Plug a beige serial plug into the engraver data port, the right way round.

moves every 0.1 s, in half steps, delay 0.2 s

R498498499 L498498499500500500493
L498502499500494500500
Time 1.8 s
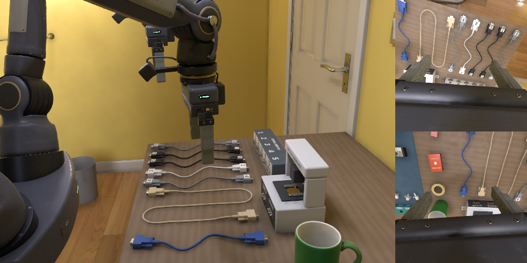C521 R500566403500600500482500598110e442477359 L474546477500600500482500598110e398472493

L497508496500486500486
L496520494501472498500
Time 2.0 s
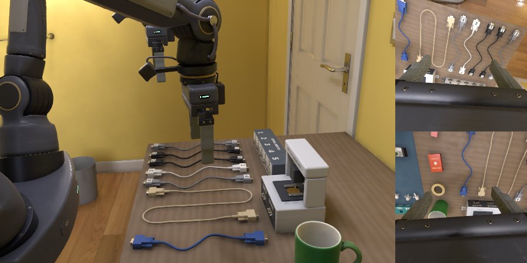C521 R500566403500600500482500598110e442477359 L474546477500600500482500598110e398472493

L495530491504454497484
L494540489504440497500
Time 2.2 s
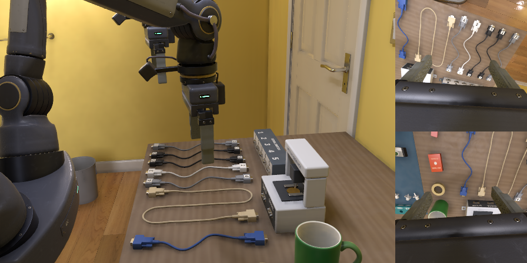C521 R500566403500600500482500598110e442477359 L474547476500600500475500597099e399472493

L495544487504430497493
L495546487504428497500
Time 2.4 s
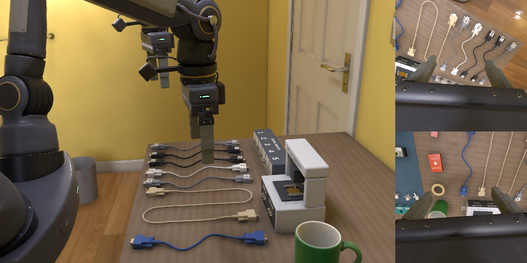C521 R500566403500600500482500598110e442477359 L473551475501600501457499590090e399472493

L495546487502428496493
L495548487504428497500
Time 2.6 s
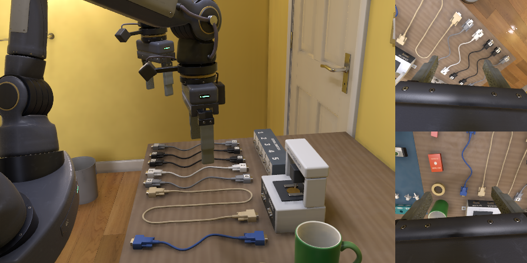C521 R500566403500600500482500598110e442477359 L473556474501600503435498576083e400472492

L493548488505428498493
L493548488507426499500
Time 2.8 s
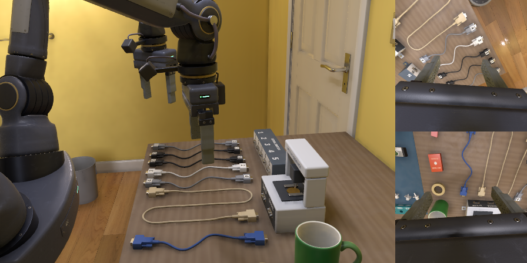C521 R500566403500600500482500598110e442477359 L473561473501600504417498556076e402472491

L493548488509426500493
L493550488510428502500
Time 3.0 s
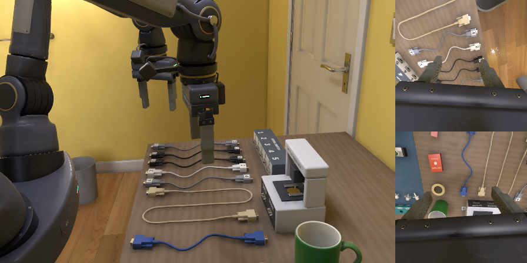C521 R500566403500600500482500598110e442477359 L472567471500600507405498531069e405472489

L492550489512428503494
L492548489512428503500
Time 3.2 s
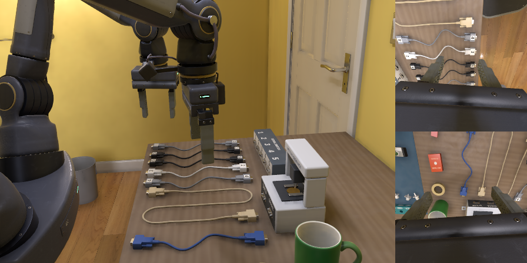C521 R500566403500600500482500598110e442477359 L472572470497599510400496504062e409473486

L490550489513428506493
L491550487514428507500
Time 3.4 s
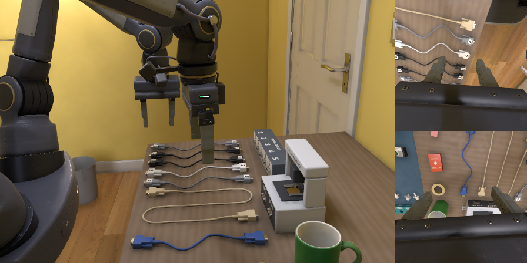C521 R500566403500600500482500598110e442477359 L471578469492599513403495478056e414473483

L491550487514428509493
L488552488515428509500
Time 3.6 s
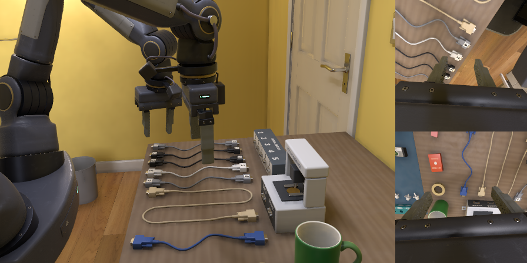C521 R500566403500600500482500598110e442477359 L470583468486598515412495453049e419475478

L490552489515432511500e560532448
L488558488514430513500e562540430
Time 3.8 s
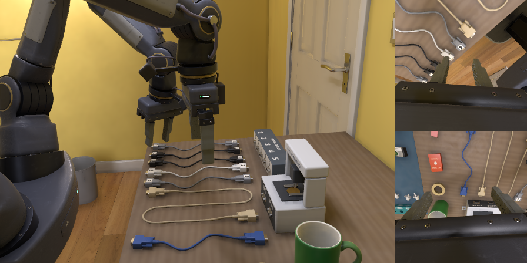C521 R500566403500600500482500598110e442477359 L469587467480597515424495435042e426477473

L489560486511430514500e562548421
L489564486510436516500e565560422
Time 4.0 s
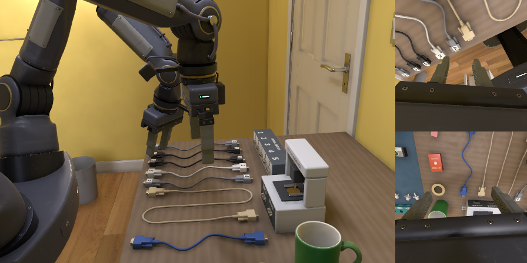C521 R500566403500600500482500598110e442477359 L468595465470594514449496414042e432480468

L490568489507442519500e568572430
L493558492503456517500e557570445
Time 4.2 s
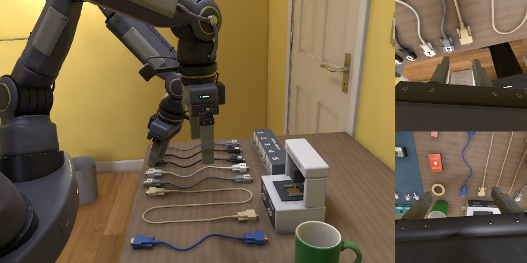C521 R500566403500600500482500598110e442477359 L467602464462592509472498404042e438485459

L496540494501470512500e538554462
L497520496502484505500e519530478
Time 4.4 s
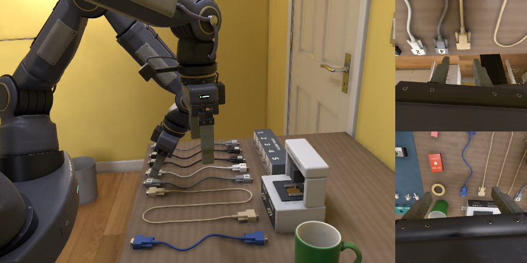C521 R500566403500600500482500598110e442476359 L466609463454589503493499400042e445493451

Le506512492
hold
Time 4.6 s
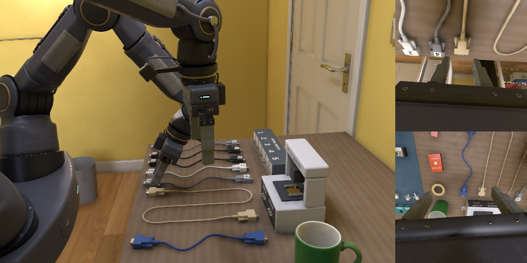C521 R500566403500600500482500598110e442477359 L466613462450587499502500400042e450499447

hold
hold
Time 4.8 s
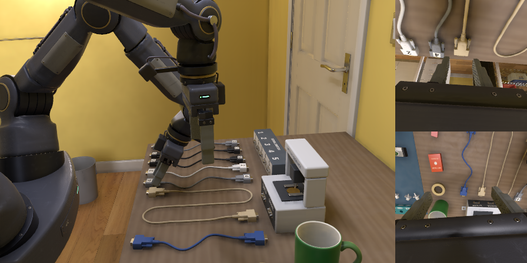C521 R500566403500600500482500598110e442477359 L466613462450587499503500400042e450500446

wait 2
L496498500
hold
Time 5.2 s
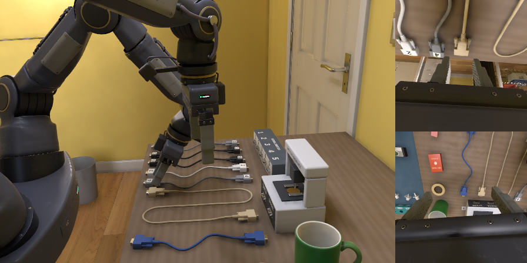C521 R500566403500600500482500598110e442477359 L466613462450587499502500400042e450500446

hold
hold
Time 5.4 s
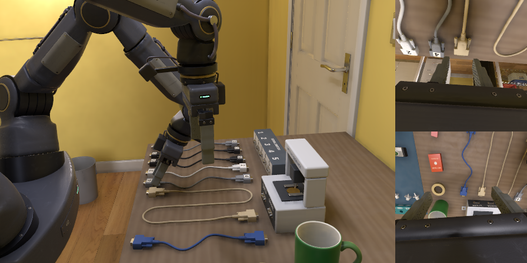C521 R500566403500600500482500598110e442477359 L466613462450587499502500400042e450500446

L497506501
L497514501499500502500e510516487
L497524501e516528476
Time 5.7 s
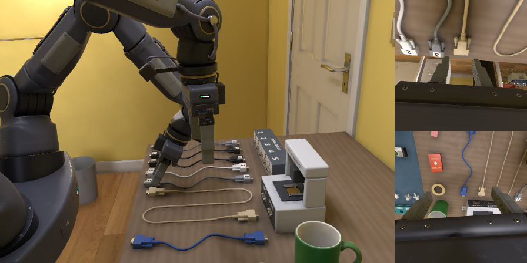C521 R500566403500600500482500598110e442477359 L466613462450587499502500400042e450500446

L500532500e517536473
L499534502e515534478
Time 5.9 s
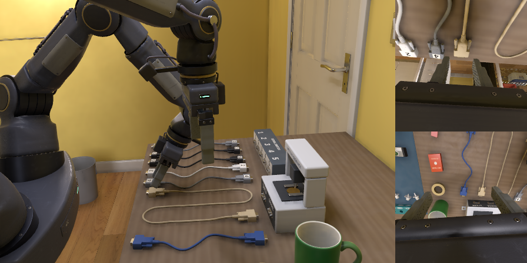C521 R500566403500600500482500598110e442477359 L466615462450586499502500400042e451501445

L497528501498500499500e512528484
L497520501
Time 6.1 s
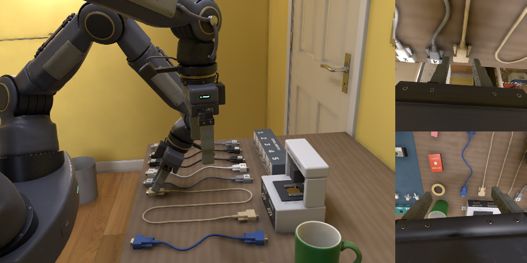C521 R500566403500600500482500598110e442477359 L466619462449586499502500400042e452505442

L497512501
hold
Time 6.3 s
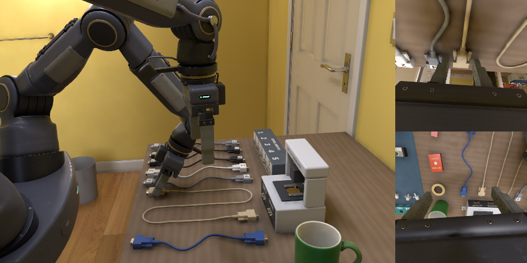C521 R500566403500600500482500598110e442477359 L466621462449586498502499400042e454508440

L498500499
L498500499500500500460
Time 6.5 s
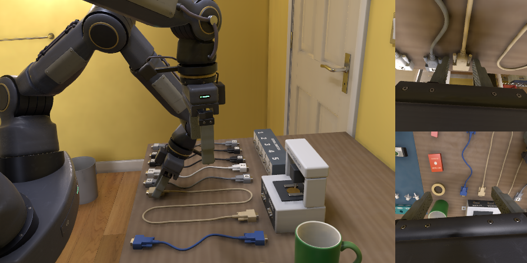C521 R500566403500600500482500598110e442477359 L466623462450586498502499400042e454509440

L500500500500500500460
L499498502500500500460
L497498501
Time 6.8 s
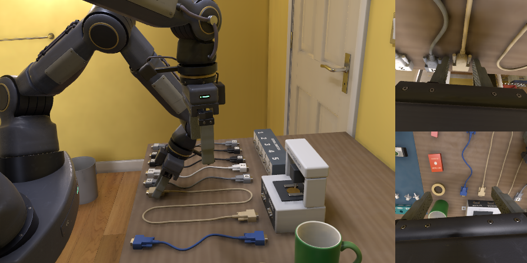C521 R500566403500600500482500598110e442477359 L466623462449586498502499400042e455509440

L497498501500500500465
hold
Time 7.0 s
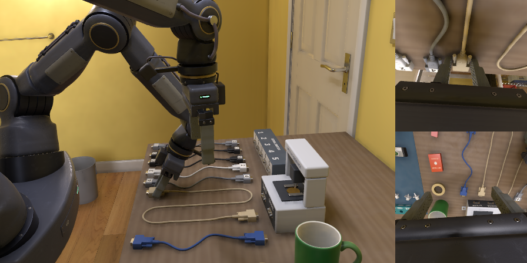C521 R500566403500600500482500598110e442477359 L466623462449586498502499400031e455509440

hold
hold
L498500499
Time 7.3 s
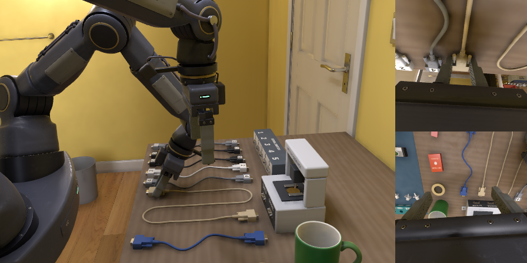C521 R500566403500600500482500598110e442477359 L466623462449586498502499400030e455509440

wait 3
L497484501
L497470501
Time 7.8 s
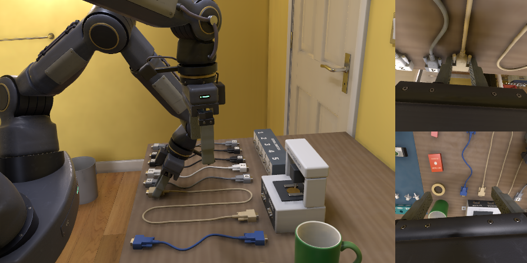C521 R500566403500600500482500598110e442477359 L466623462449586498502499400030e455509440

L498464499
L498466499
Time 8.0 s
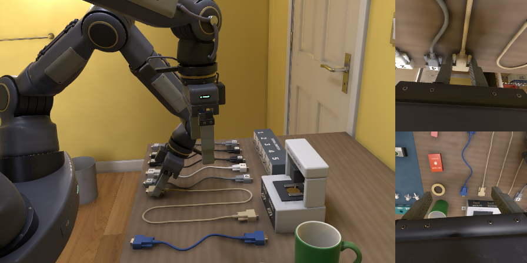C521 R500566403500600500482500598110e442477359 L466621462449586498502499400030e454508440

L497478501
L499490502
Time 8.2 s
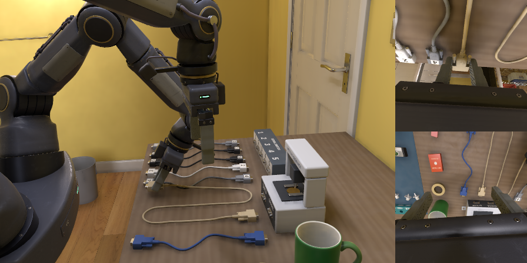C521 R500566403500600500482500598110e442477359 L466617462450586498502499400030e452506440

L499498502
hold
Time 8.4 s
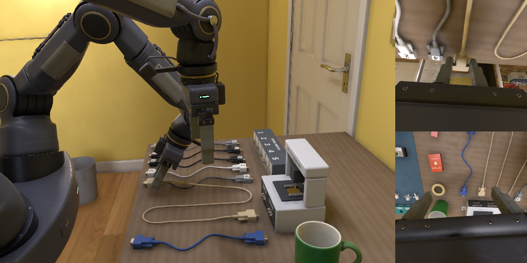C521 R500566403500600500482500598110e442477359 L466615462449586498502499400030e451504440

L497498501501500498500
L500488500501502494500
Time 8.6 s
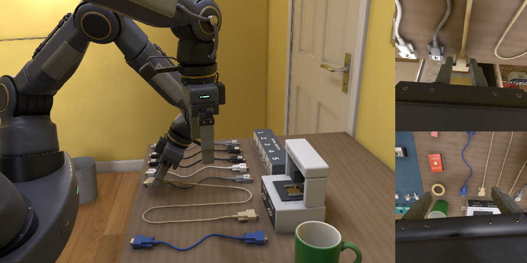C521 R500566403500600500482500598110e442477359 L466615462449586498502499400030e451504440

L505472498500506487500
L512446497499512475500
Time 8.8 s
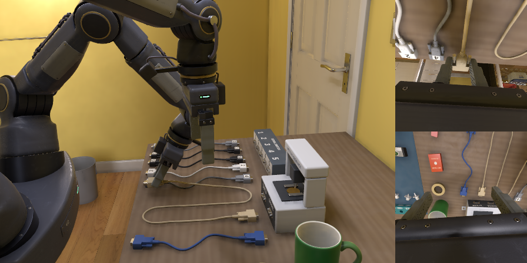C521 R500566403500600500482500598110e442477359 L466615462450587499502500400030e451504440

L518422495498518466500
L528410493497536463500
